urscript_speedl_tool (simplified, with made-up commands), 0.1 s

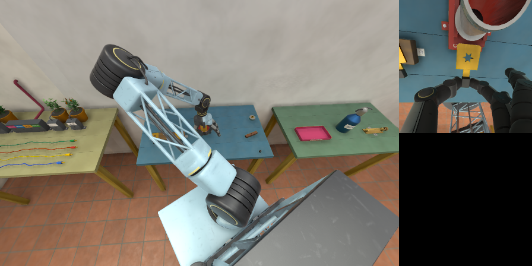R 34 836 633, 10 99 -7, 99 -9 11, 11, tips 0 -18 175, 30 95 176, 0 16 178, -30 95 176. Camera 926, 0 80 60, 100 0 0

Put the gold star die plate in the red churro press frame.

speedl(in_tool([0.022, 0.010, -0.004, 0.00, 0.00, 0.00]), a=5)
rq_move(255)
set_thumb([0.000, 0.000, 0.000])
set_index([0.000, 0.000, 0.000])
set_middle([0.000, 0.000, 0.000])
set_ring([0.000, 0.000, 0.000])
